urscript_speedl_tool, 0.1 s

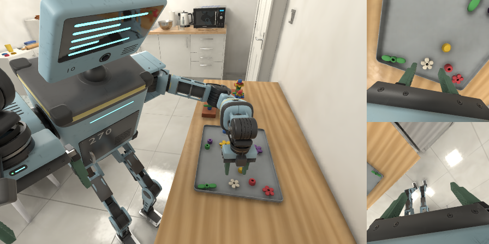R -239 284 170, 0 100 0, -64 0 -77, 110. L 174 574 463, 0 100 0, 100 0 -1, 55. Base. Camera 1429, -3 58 81, 100 5 0

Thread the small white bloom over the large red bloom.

speedl(in_tool([0.000, 0.000, 0.000, 0.00, 0.00, 0.00]), a=5) # right
rq_move(0) # right
speedl(in_tool([-0.022, 0.000, 0.014, 0.00, 0.00, 0.00]), a=5) # left
rq_move(128) # left
set_base([0.000, 0.000, 0.00])
